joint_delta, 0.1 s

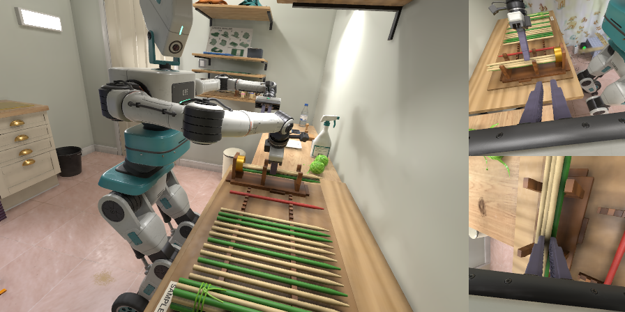R joints 90 24 -96 82 -72 59 -127, 519 24 90, 1 50 -87, 0 -87 -50, 11. L joints 104 75 -104 87 -32 82 -84, 441 282 217, -2 -82 -58, -100 3 0, 16. Torso joints 301. Base. Camera 495 -810 467, -16 91 -38, 98 20 8

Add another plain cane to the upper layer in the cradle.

R502507498523494495515497 L500501500501500500500500 B500500500
